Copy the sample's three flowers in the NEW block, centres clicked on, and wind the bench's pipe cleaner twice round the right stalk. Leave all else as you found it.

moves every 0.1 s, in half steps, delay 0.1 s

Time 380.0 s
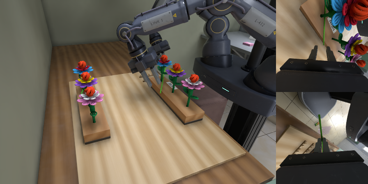C532 R541595466535577447586451485005e555481514 L520588405549587489582450472030e564508399

L502498500
hold
hold
hold
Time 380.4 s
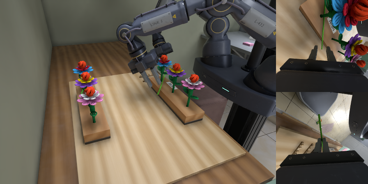C532 R542596462531578445584451478005e555481514 L520588405549586489582450473030e564508399

hold
hold
hold
hold
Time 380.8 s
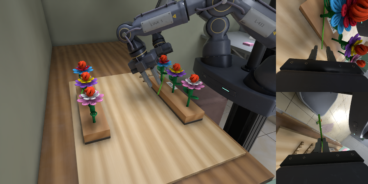C532 R542596462531578445584451478005e555481514 L520588405549587489582450473030e564508399

L502500498
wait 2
L504498498
hold
L504500498500500498500
L506508499497500490500
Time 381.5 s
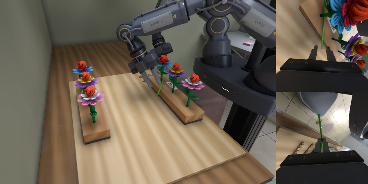C532 R542596462531578445584451478005e555481514 L520588404549587489582450473030e564508399

L512518499496498482500
L518526496496498482500
L522530494497500486500
L524528496497500492500
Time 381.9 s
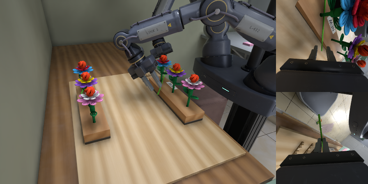C532 R542596462531578445584451478005e555481514 L522592404558581487577441474030e561515400

L522524496500500496470
L514512497
hold
hold
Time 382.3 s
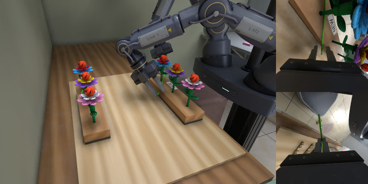C532 R542596462531578445584451478005e555481514 L526596403560579487575439475029e560516400

hold
hold
hold
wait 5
R500498500500498502500 L494498501501508508500
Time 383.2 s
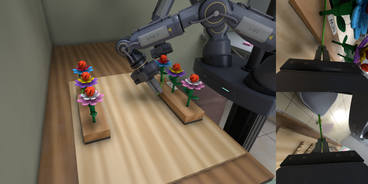C532 R542596462531578445584451478005e555481514 L525596404560579487575439475005e560516400

R498498500498496504500 L484494505504520516500
R494498503499492506500 L473490513511538527500
R488500505499490508500 L462488520515552535500
R484500505497488508500 L455486530522564538500
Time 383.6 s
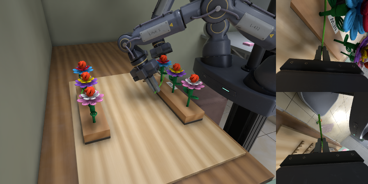C532 R541596462531578446586453481005e555481514 L522596405550585482576447463005e562511401

R482500504497486510500 L453486539526570538500
R480500504497484510500 L458488546527574530500
R480500502497484512500 L465488552524576522500
R478500502495484513500 L473494555519576514500
